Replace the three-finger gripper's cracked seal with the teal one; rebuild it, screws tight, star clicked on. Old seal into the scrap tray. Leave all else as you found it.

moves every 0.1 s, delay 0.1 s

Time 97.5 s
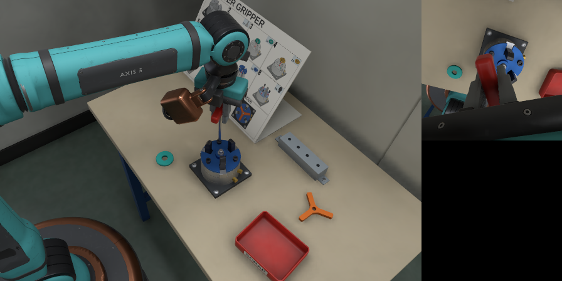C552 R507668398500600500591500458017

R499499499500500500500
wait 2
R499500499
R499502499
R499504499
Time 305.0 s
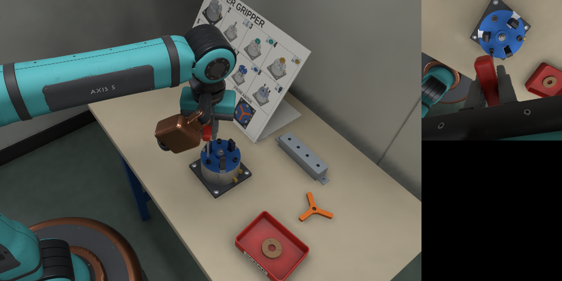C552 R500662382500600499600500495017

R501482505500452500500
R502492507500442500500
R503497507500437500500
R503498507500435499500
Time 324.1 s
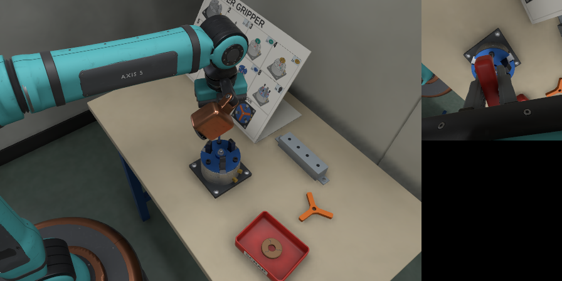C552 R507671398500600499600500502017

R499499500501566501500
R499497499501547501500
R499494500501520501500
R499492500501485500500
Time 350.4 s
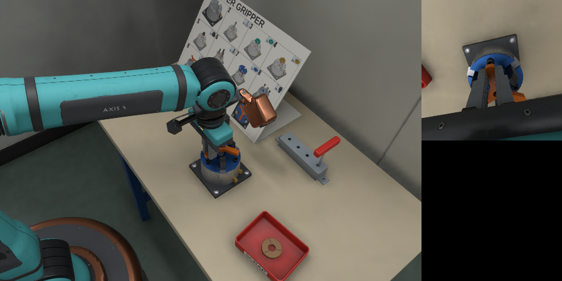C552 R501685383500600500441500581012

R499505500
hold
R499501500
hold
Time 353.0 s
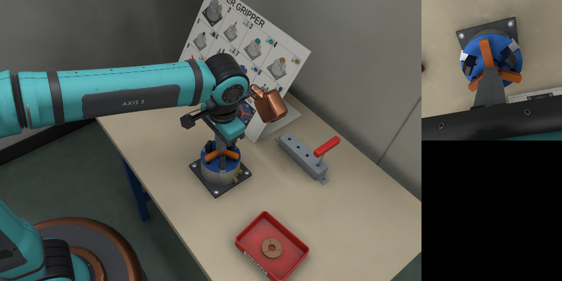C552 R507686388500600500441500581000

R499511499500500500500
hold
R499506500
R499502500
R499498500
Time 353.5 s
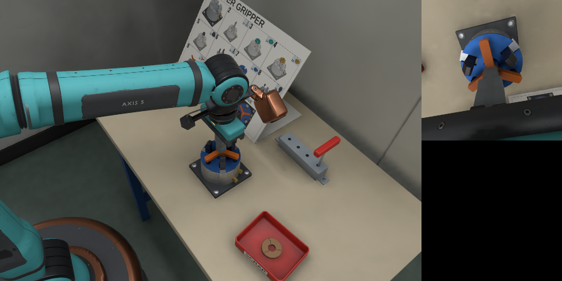C552 R508686388500600500441500581000

R498495499
R492494495
R485495490
R480497486
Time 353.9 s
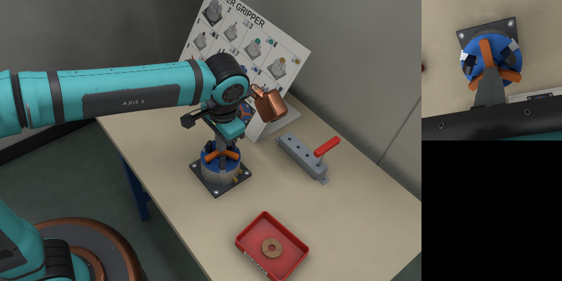C552 R506685387500600500441500581000

R481498486
R486499490
R493499495500500500521
hold
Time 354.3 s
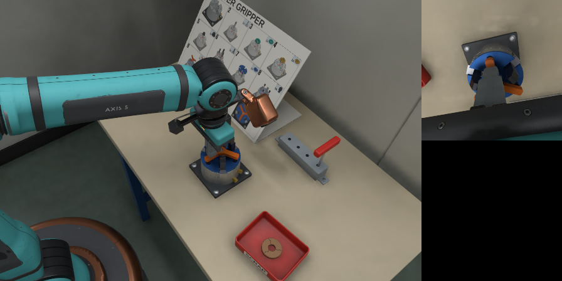C552 R501685383500600500441500581000

hold
hold
R499500500
R499504500
R499508500
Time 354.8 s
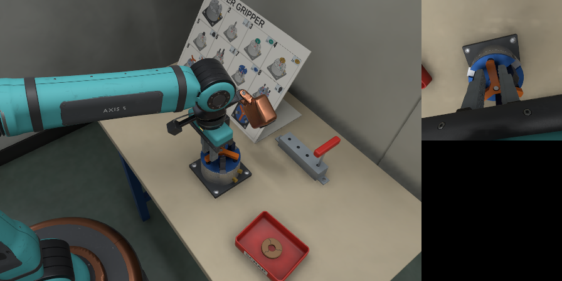C552 R501685383500600500441500581021

R499508500
R499506499
R499503499
hold
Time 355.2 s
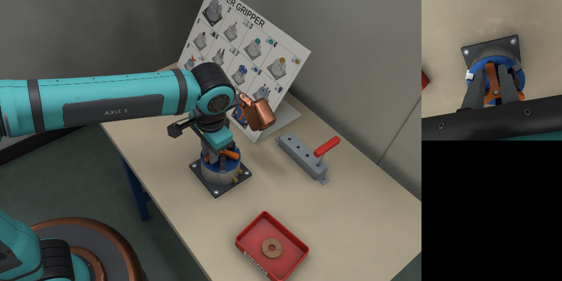C552 R501688383500600500441500581021

hold
R499499500500500500479
hold
hold
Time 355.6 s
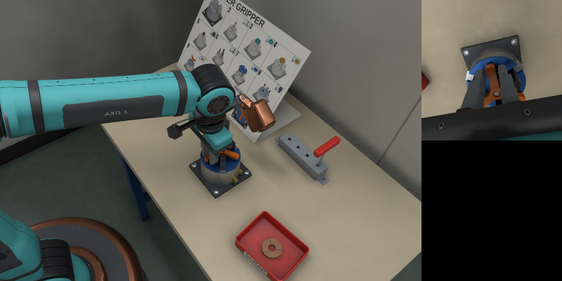C552 R501688383500600500441500581012

hold
hold
R499498500
R499497500
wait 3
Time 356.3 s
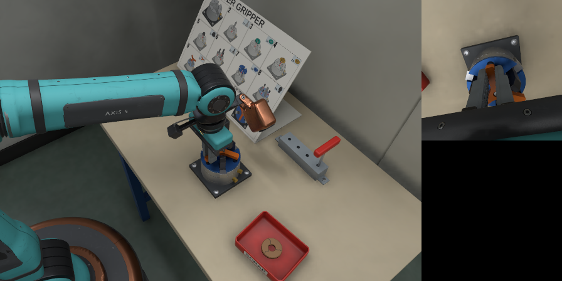C552 R501688383500600500441500581012

R499497500
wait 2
R499498500
R499499500501500499510
R499500500
hold
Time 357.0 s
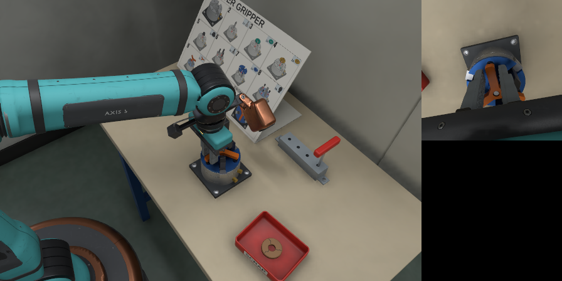C552 R500688383500600500441500581022

R500500499500500500500
R500498499
R499494499
R499488500
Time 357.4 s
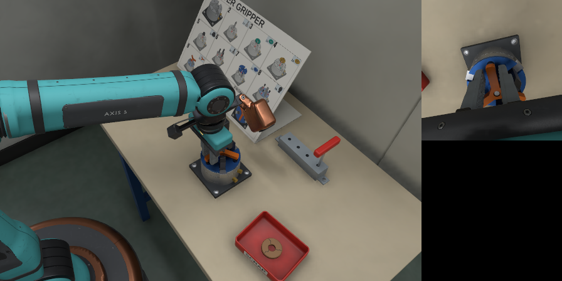C552 R501688383500600500441500581022

R499476500
R498466500500500500540
R494457498500500500540
R489452496500500500540
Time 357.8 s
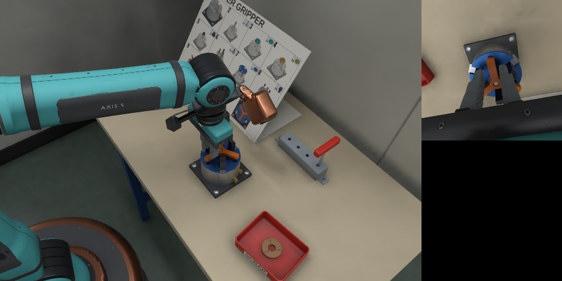C552 R500678383500600500441500581045

R481450492500500500540
R473451488500500500540
R464457484500500500526
R459466483
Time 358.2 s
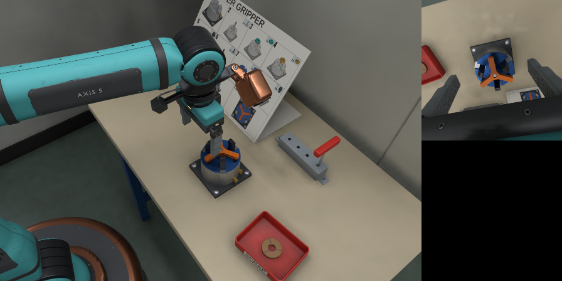C552 R492661379501600500441500581110

R460479484
R465490486
R474500489
R483505492
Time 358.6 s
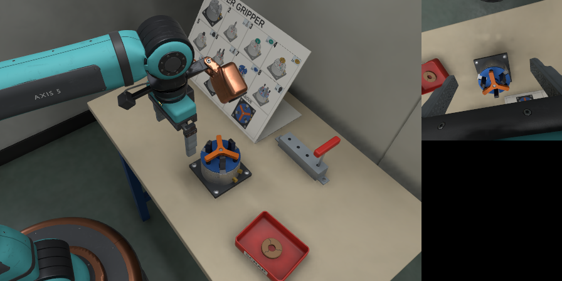C552 R480656374501600500441500581110

R491505496
hold
hold
hold
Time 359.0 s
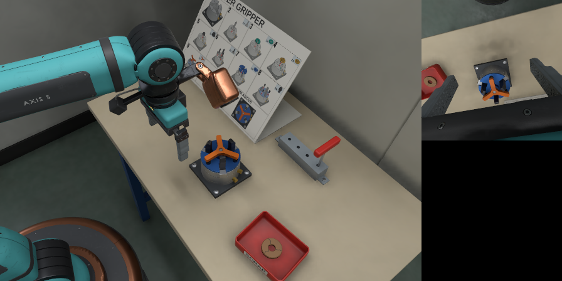C552 R478658373500600500441500581110

hold
hold
hold
hold
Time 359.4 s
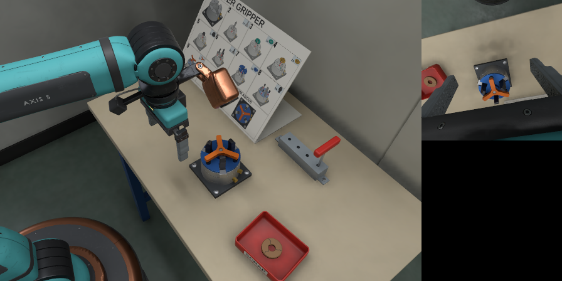C552 R478658373500600500441500581110

hold
hold
hold
hold
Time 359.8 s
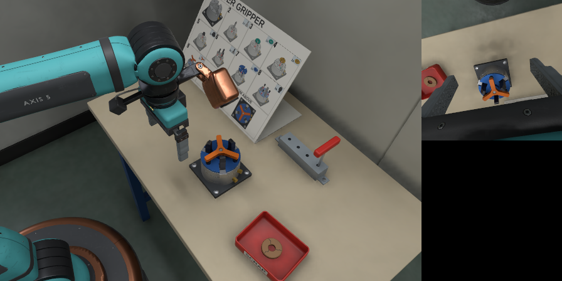C552 R478658373500600500441500581110

done
